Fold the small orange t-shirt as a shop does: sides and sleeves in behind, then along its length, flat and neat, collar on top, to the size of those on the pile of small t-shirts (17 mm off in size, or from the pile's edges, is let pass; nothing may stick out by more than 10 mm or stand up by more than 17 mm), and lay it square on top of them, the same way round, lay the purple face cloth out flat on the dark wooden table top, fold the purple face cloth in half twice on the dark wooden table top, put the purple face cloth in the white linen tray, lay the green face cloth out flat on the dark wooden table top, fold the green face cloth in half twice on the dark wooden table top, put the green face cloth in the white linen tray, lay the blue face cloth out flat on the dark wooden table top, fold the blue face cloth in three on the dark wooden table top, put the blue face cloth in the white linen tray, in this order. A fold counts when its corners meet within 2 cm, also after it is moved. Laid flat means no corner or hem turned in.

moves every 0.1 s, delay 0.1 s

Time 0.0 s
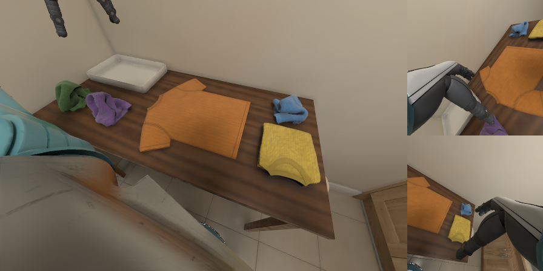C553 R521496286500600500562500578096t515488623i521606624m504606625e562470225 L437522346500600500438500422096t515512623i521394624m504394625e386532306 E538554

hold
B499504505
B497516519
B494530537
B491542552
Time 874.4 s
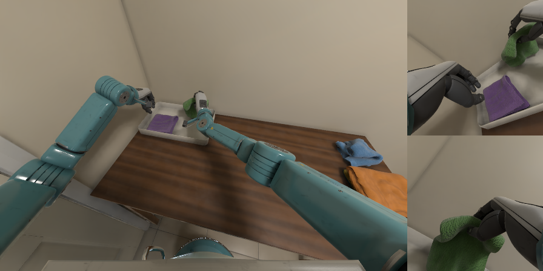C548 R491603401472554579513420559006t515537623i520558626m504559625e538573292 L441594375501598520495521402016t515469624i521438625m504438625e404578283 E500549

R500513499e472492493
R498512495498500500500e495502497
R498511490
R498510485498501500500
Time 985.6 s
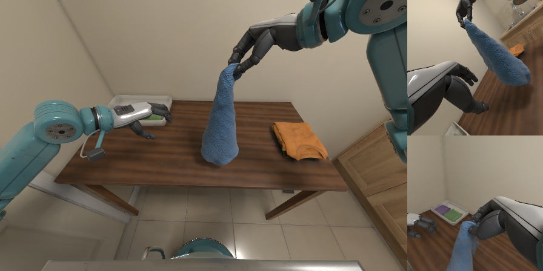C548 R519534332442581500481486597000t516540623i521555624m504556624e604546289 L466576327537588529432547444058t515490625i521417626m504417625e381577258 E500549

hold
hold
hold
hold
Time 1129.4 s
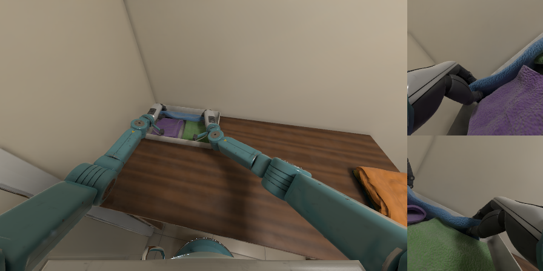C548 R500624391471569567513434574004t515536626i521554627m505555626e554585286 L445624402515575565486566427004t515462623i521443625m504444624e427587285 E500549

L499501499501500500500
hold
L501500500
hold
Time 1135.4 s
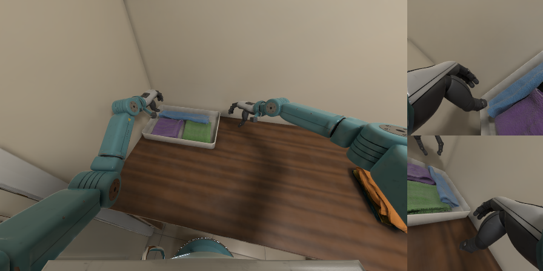C548 R542615381473595515458474587073t515503624i521591625m504591625e597558291 L444604397513587548484550415044t515482625i521424625m504424625e429590283 E500549

hold
Rt503501501i500503500
Rt526515501i501515497m500509501
Rt550541490i503531490m500527499
Rt552565471i504542478m500549486
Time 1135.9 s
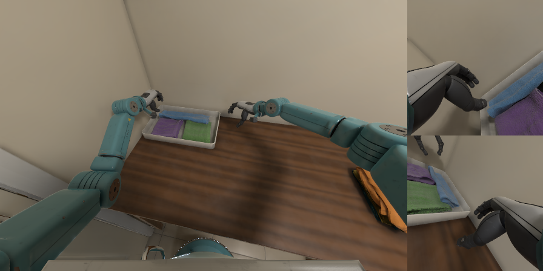C548 R542615381473595515458474587072t543518625i522607622m504603627e597558291 L444604397513587548484550415044t515482625i521424625m504424625e429590283 E500549

Rt524576456i504535477m500543483
Rt491564458i503520483m500528484
Rt483537475i501508491m500513489
Rt486515490i501500499
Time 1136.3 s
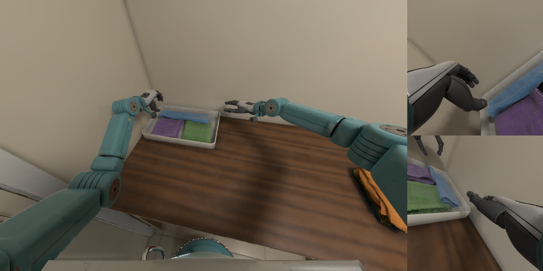C548 R542615381473595515458474587031t563599576i526642599m504648608e597558291 L444604397513587548484550415044t515482625i521424625m504424625e429590283 E500549

Rt493500504i501493507m500483511
Rt492490513i502484515m501426518
Rt486483517i502479516m501396482
Rt479482513i501477514m501419445
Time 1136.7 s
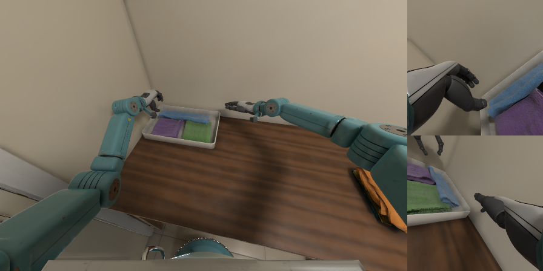C548 R542615381473595515458474587000t551593588i528627612m505574621e597558291 L444604397513587548484550415044t515482625i521424625m504424625e429590283 E500549

Rt482486507m501465447
Rt489492503
Rt496497500i500496502m500500493
Rt500498501m500501494
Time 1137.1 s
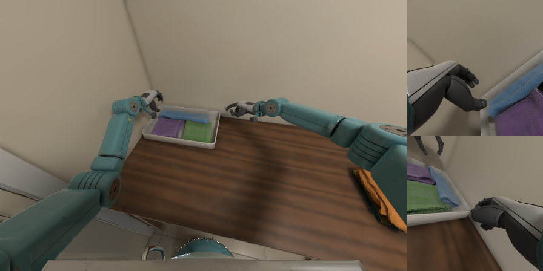C548 R542615381473595515458474587000t533580594i529612620m506539569e597558291 L444604397513587548484550415044t515482625i521424625m504424625e429590283 E500549

R501500500t500498500 L501500501
R504500499 L504500502 B500500503
R508500498500501500500 L509500503500501500500 B500500506
R511500497500502500500 L513500504500502500500 B500500509
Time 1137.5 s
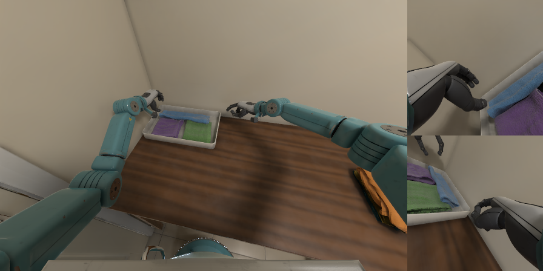C548 R543615380473595515459474587000t533578594i529610621m506541564e598558290 L446605397513587548484550415044t515482625i521424625m504424625e430589284 E500549

R515500496500503500500 L516500505500503500500 B500500512
R518500495500503500500 L520500505500503500500 B500500515
R521500494500504500500 L523500506500503500500 B500500517
R523500493500504500500 L526500507500504500500 B500500519
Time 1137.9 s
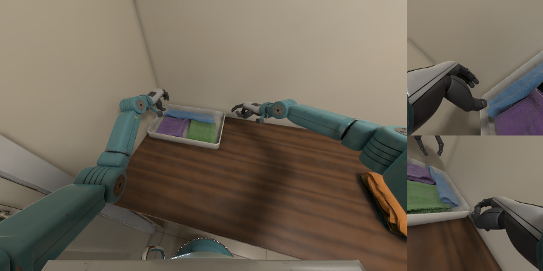C548 R549615379474595516462474589000t533578594i529610621m506541564e602557287 L452605399515587548481550415044t515482625i521424625m504424625e433588286 E500549

R524500492500504500500 L528499507500505500500 B500500520
R526500491500504500500 L529500506500505500500 B500500522
R527500491500505500500 L530499506500505500500e510490509 B500500522
R526500490500505500500e517493487 L530500506500504500500e510489509 B500500522
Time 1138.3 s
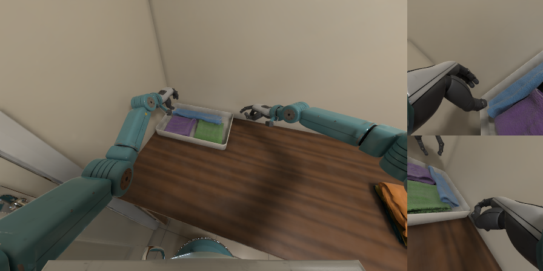C548 R560615375475595518468474591000t533578594i529610621m506541564e609556282 L464605402518587547475550417044t515482625i521424625m504424625e439584289 E500549

R525500490500504500500 L530500505500504500500 B500500522
R524499490500504500500 L529500504500504500500 B500500521
R523501489500504500500 L527500504500504500500 B500500520
R521500490500504500500 L524500503500504499500 B500500518
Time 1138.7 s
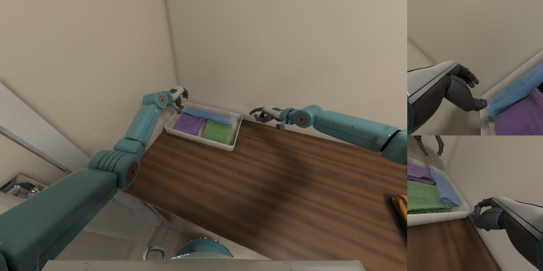C548 R572615370476595520475474593000t533578594i529610621m506541564e616553275 L478604404521587545469550419044t515482625i521424625m504424625e444578293 E500549

R518500492500504500500 L522500502500504499500 B500500516
R515500493500503500500 L518500502500503500500 B500500513
R511500494500502500500 L515499502 B500500510
R509500496 L510500501500501500500 B500500507
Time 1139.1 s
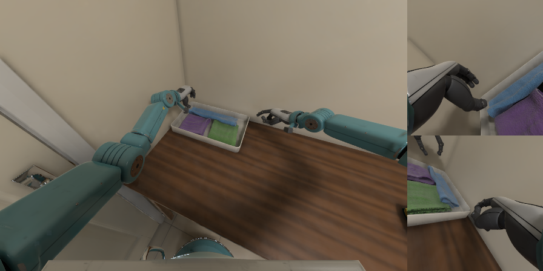C548 R578615367477595521479474594000t533578594i529610621m506541564e620553271 L486604404523587544466550420044t515482625i521424625m504424625e448574295 E500549

R505500498 L506500500500501500500 B500500505
hold
hold
hold
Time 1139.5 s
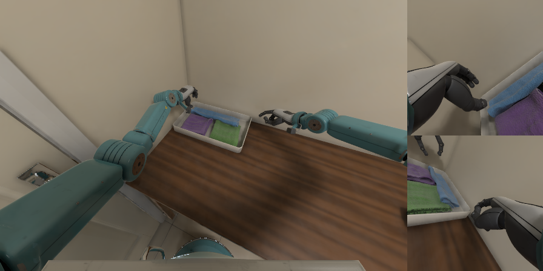C548 R579615367477595521479474594000t533578594i529610621m506541564e621553270 L488604404523587544465550420044t515482625i521424625m504424625e449573295 E500549

R495500504499500498500
R489500509497501496500
R483499514495502494500
R479499517494502492500
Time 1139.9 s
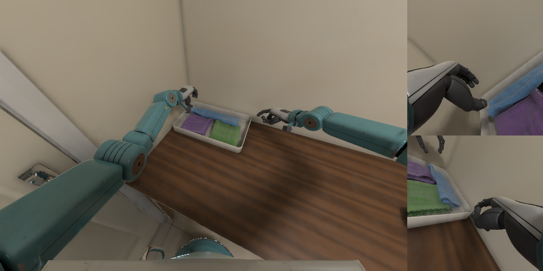C548 R576615370482597518479479595000t533578594i529610621m506541564e617553275 L487604404523587544466550420044t515482625i521424625m504424625e449573295 E500549

R478499518494503491500
R478500518494503491500
R479501517494503492500
R479505517495502492500
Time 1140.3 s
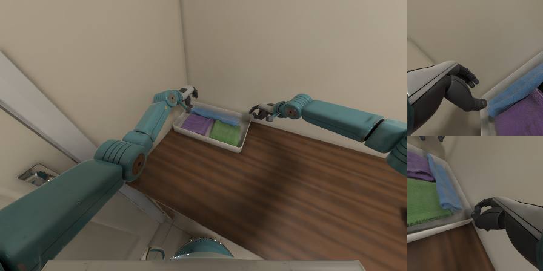C548 R567615377494599509481490598000t533578594i529610621m506541564e606553286 L487604404523587544466550420044t515482625i521424625m504424625e449573295 E500549

R481510516495502492500
R482515515495502492500
R485514512497502494500
R489511508498502496500
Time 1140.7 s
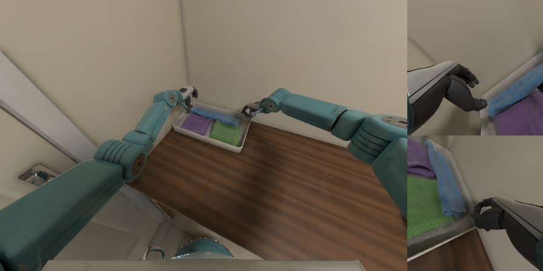C548 R560620383505600502483499599000t533578594i529610621m506541564e593554294 L488604404523587544466550420044t515482625i521424625m504424625e449573295 E500549

R495507504
R498503501
hold
hold
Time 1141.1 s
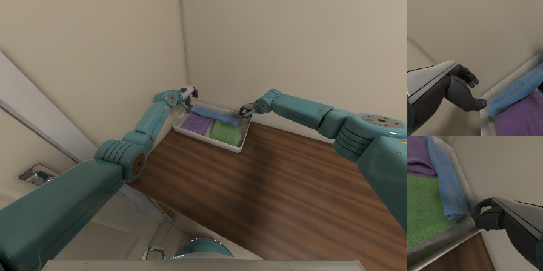C548 R559622384506600501484500599000t533578594i529610621m506541564e589555296 L487604404523587544466550420044t515482625i521424625m504424625e449573295 E500549

hold
R500501501
R500502503
R500504504
R500505503
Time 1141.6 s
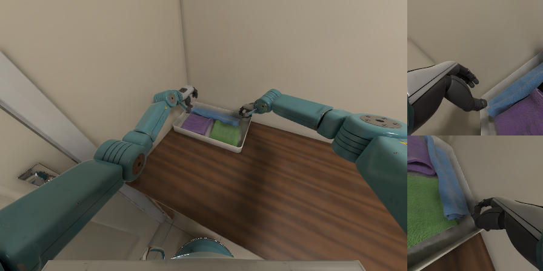C548 R559622385506600501484500599000t533578594i529610621m506541564e589555296 L487604404523587544466550420044t515482625i521424625m504424625e449573295 E500549

R499506501
R500506501
R500506501
R500506501
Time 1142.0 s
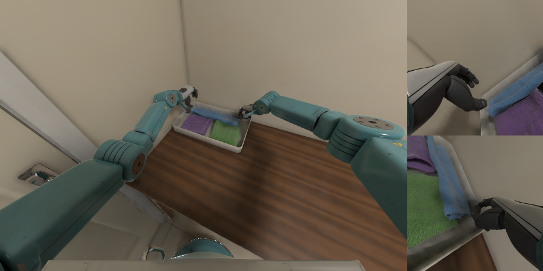C548 R559625385506600501484500599000t533578594i529610621m506541564e586557296 L487604404523587544466550420044t515482625i521424625m504424625e449573295 E500549

R500506500
R499506500
R499506500
R500505500
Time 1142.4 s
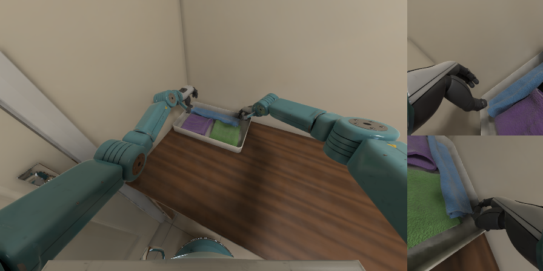C548 R559628385506600501484500599000t533578594i529610621m506541564e585558296 L487604404523587544466550420044t515482625i521424625m504424625e449573295 E500549

R501505500
R500506500
R500507500
R500506500
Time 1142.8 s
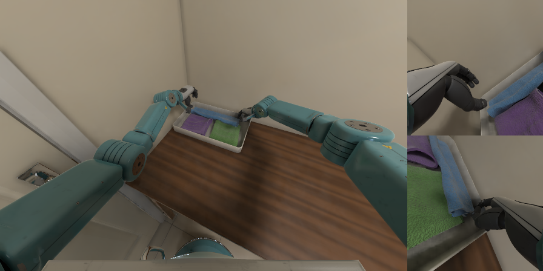C548 R559630385506600501484500599000t533578594i529610621m506541564e584560296 L487604404523587544466550420044t515482625i521424625m504424625e449573295 E500549

R500505500
R499505500
R500504500
hold
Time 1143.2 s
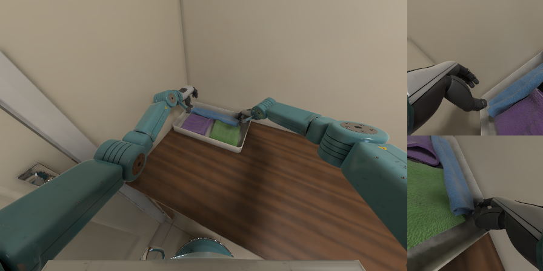C548 R559632385506600501484500599000t533578594i529610621m506541564e583561296 L487604404523587544466550420044t515482625i521424625m504424625e449573295 E500549

hold
hold
R500500500500499499500
R500500499499498499500
R500499499499496499500
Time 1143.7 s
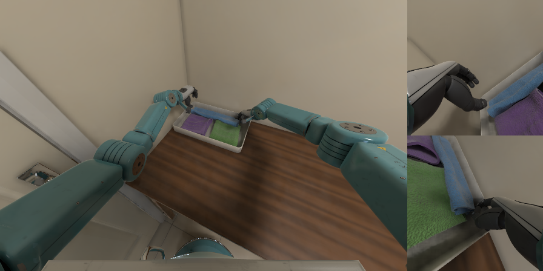C548 R559632385507600501483500599000t533578594i529610621m506541564e583561296 L487604404523587544466550420044t515482625i521424625m504424625e449573295 E500549

R501498499499496500500
R502499498500495500500
R502499498500494500500
R501499498499495500500
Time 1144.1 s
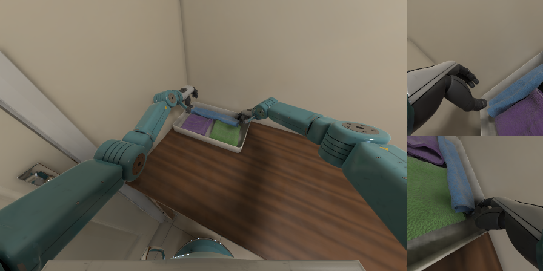C548 R559632384508600501476501597000t533578594i529610621m506541564e584561296 L487604404523587544466550420044t515482625i521424625m504424625e449573295 E500549

R501499498499496500500
R500500498499497500500
R501500499500497500500
hold
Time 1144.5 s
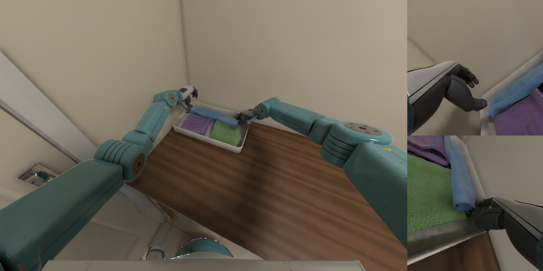C548 R560632384507600500471502596000t533578594i529610621m506541564e585561296 L487604404523587544466550420044t515482625i521424625m504424625e449573295 E500549

hold
hold
R500501501
R501501502
R502500503
